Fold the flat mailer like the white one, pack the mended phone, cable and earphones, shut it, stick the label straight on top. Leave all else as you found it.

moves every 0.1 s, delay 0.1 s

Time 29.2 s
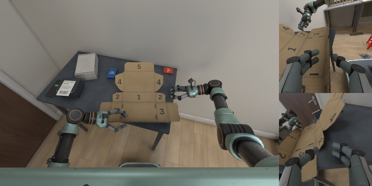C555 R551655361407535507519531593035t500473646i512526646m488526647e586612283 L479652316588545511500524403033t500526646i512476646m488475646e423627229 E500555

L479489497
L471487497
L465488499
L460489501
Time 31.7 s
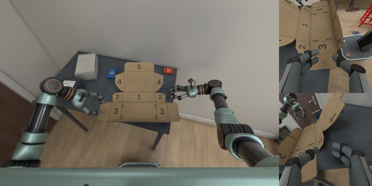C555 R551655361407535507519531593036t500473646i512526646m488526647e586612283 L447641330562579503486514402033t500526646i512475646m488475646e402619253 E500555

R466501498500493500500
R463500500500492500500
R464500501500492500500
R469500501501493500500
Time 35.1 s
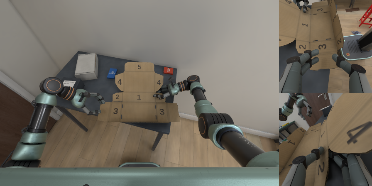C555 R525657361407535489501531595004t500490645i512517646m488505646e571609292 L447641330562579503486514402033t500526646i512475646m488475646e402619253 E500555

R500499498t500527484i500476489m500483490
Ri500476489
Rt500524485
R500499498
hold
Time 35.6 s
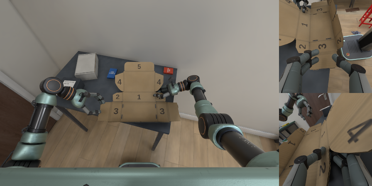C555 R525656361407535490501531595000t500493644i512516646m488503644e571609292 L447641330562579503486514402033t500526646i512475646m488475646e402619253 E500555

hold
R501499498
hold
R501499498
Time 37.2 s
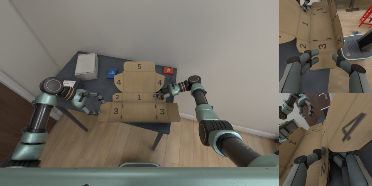C555 R525654358407537492501525597000t500493644i512513645m488504644e571614285 L447641330562579503486514402033t500526646i512475646m488475646e402619253 E500555

R500494487523500500500
R500496487524500500500
R500498486526500500500
R500499485527499500500
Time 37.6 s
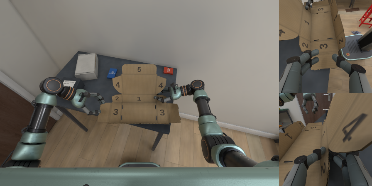C555 R525653353408538503501495600000t500493644i512513645m488504644e573622272 L447641330562579503486514402033t500526646i512475646m488475646e402619253 E500555

R501500486525499500500
R500501487523500501500
R500503488522500501500
R500504489520500500500
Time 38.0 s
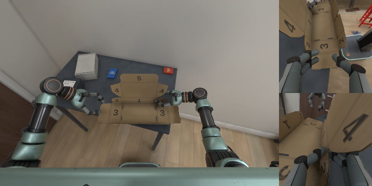C555 R525653348408535516501460592000t500493644i512513645m488504644e575626260 L447641330562579503486514402033t500526646i512475646m488475646e402619253 E500555

R501506489517500499500t500523486m500481489
R501507490513500500500
R501509490510500500500
R501510491508500500500
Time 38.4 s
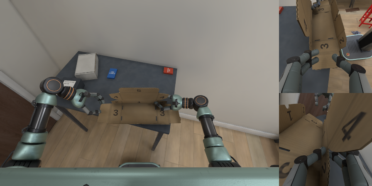C555 R525653345408529524501439579000t500494644i512513645m488504645e576627252 L447641331562579503486514402033t500526646i512475646m488475646e402619254 E500555

R501510492506500499500i500480491m500478488
R501511493504500499500
R501511495505500499500
R501510497506500499500i500483492m500476487
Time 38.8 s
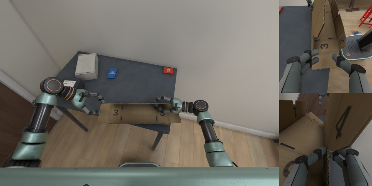C555 R525655342408526527501430572000t500495643i512511645m488506645e577628248 L447641331562579503486514402033t500526646i512475646m488475646e402619254 E500555

R501509498504500499500
R501507500500500500500
R501505504494500500500
R501502508488500500500
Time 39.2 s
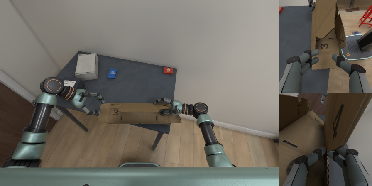C555 R525656342407524529501425566000t500495643i512511645m488507645e577628247 L447641331562579503486514402033t500526646i512475646m488475646e402619255 E500555

R501498513480500499500
R501495518474500499500t500521487m500475486
R501495523471500500500
R501496526470500500500
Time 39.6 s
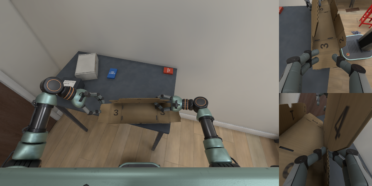C555 R525654346407530523501442581000t500494643i512512645m488506645e576627254 L447641331562579503486514402033t500526646i512475646m488475646e402619254 E500555

R501498527470499500500
R501498528470499500500i500481491m500478487
R501499528471500500500
R500499527474500499500
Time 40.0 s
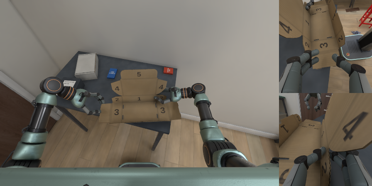C555 R525653356407536508500479598000t500494644i512512645m488504644e574622272 L447641331562579503486514402033t500526646i512475646m488475646e402619254 E500555

R500499522479499499500
R500499514485499500500
R500498506492500500500
hold
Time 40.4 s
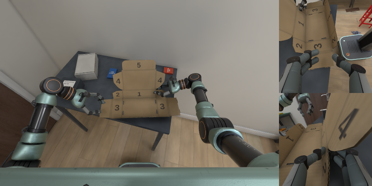C555 R525653364407537495499510599000t500494644i512512645m488505645e571611290 L447641330562579503486514402033t500526646i512475646m488475646e402619253 E500555

hold
hold
Rt500517491i500487494m500483490
Rt500506497i500495498m500494497
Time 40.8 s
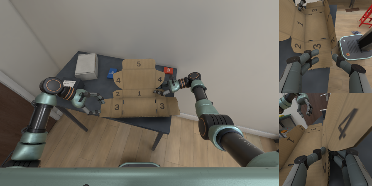C555 R525653365407537495500512599000t500494644i512512645m488505645e571610291 L447641330562579503486514402033t500526646i512475646m488475646e402619253 E500555

Rt500499500i500501500m500501500
Rt500498500i500502500m500502500
Rt500497500i500503500m500503500
Rt500496500i500504500m500503500
Rt500486501i500513501m500515501
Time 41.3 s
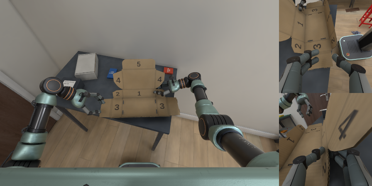C555 R525653365407537495500512599004t500490644i512515646m488508645e571610291 L447641330562579503486514402033t500526646i512475646m488475646e402619253 E500555

Rt500485501i500513501m500516501
Ri500509500m500513501
Ri500502500
R501499499t500498500i500498500
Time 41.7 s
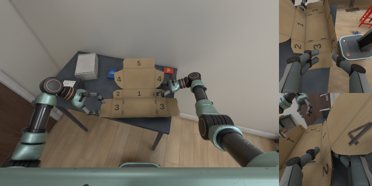C555 R525653365407537495500512599032t500476645i512527646m488523646e571610291 L447641330562579503486514402033t500526646i512475646m488475646e402619253 E500555

R505497499i500498500
R511495499
R519491500
R525489500
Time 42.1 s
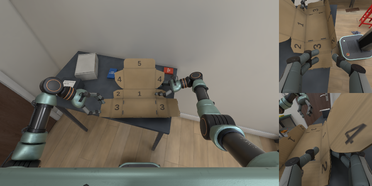C555 R528652365407537495500512599033t500474645i512525646m488524646e572610291 L447641330562579503486514402033t500526646i512475646m488475646e402619253 E500555

R529488501
R531490500
R534493500
R537496500
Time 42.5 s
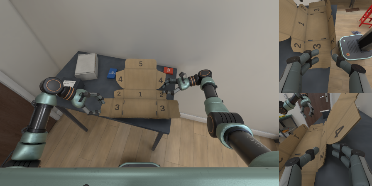C555 R540648365407537495500512599033t500474645i512525646m488524646e578607292 L447641330562579503486514402033t500526646i512475646m488475646e402619253 E500555

R531497501
R522498500
R510499499
R504499498
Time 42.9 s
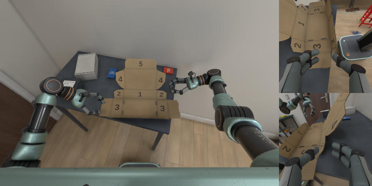C555 R551647366407537495500512599033t500474645i512525646m488524646e584601296 L447641330562579503486514402033t500526646i512475646m488475646e402619253 E500555

hold
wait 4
R498499498
hold
hold
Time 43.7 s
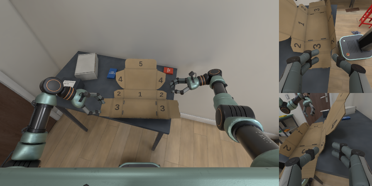C555 R552647366407537495500512599033t500474645i512525646m488524646e584601296 L447641330562579503486514402033t500526646i512475646m488475646e402619253 E500555

R500498499
hold
B496502499
B484504496
B468507493
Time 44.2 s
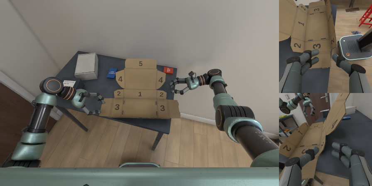C555 R551648366407537495500512599033t500474645i512525646m488524646e584601296 L447641330561579502486514402033t500526646i512475646m488475646e402618253 E500555

B456508490
B452509489
B460508491
B477505495
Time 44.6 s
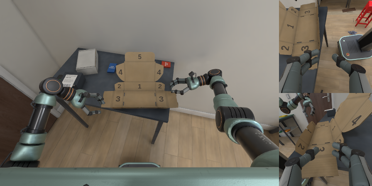C555 R552647366407537495500512599033t500474645i512525646m488524646e585602299 L447641330562579503486515402033t500526646i512475646m488475646e402618256 E500555

hold
hold
hold
hold
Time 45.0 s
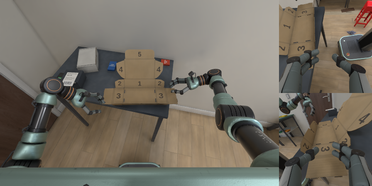C555 R551648366407537495500512599033t500474645i512525646m488524646e584601295 L447642330562579502486514402033t500526646i512475646m488475646e402619252 E500555

hold
hold
hold
hold
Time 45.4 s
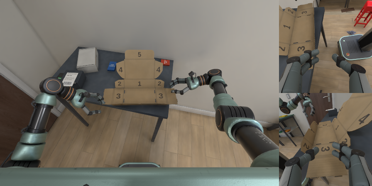C555 R552647366407537495500512599033t500474645i512525646m488524646e584601296 L447641330562579503486514402033t500526646i512475646m488475646e402619254 E500555

hold
hold
R500499499501501500500t500495500i500504500m500505500 L507498506t500497500i500502500m500503500
R500501502501502500500t500487500i500513500m500514500 L515499515t500494498i500504499m500504499
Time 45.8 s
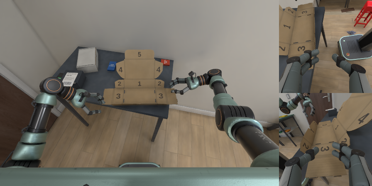C555 R551647366407537495500512599033t500474645i512525646m488524646e584601296 L447641330561579503486514402033t500526646i512476646m488475646e402619253 E500555

R500504506502504500500t500485500i500515500m500515500 L527499529t500498500i500502500m500502500
R500505509502506500500i500511500 L536498539t500494498i500504499m500504499
R501506509503506499500 L542497544t500501501i500499501m500499501
R501505509503506499500 L543497544i500500501m500500501
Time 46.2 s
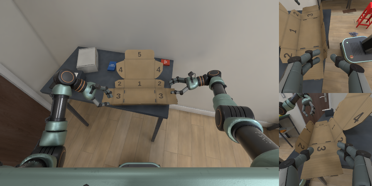C555 R551649369407537502506510599062t500460645i512539647m488539646e584601296 L459641343562579502486514402024t500520644i512479646m488479646e418622265 E500555

R500505508503506500500 L543499541t500503501
R499505508503507500500 L543502537
R499505509503507500500 L543512525
R499505508503506499500 L541521513
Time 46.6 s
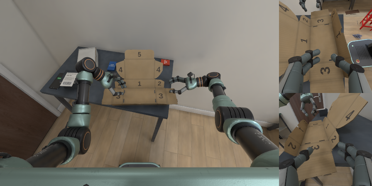C555 R552652373408538512515505599064t500459645i512540647m488540646e584602295 L477642360562579502486514402027t500523645i512478647m488478647e439618281 E500555

R499505508503506499500 L538528504
R499505508503506499500 L532530500
R497505507503505500500 L522529499
R494505506502504500500 L513526499
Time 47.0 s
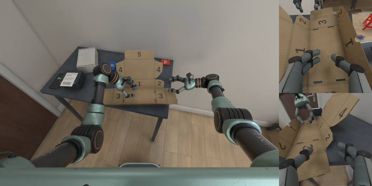C555 R551655378410538521523501597064t500459645i512540647m488540646e583603294 L492653362562579502486514402027t500523645i512478647m488478647e451617282 E500555

R491504504 L505519499
R489503503 L501514499
R490502501 L499508499
R493502501 L499509499m500499500
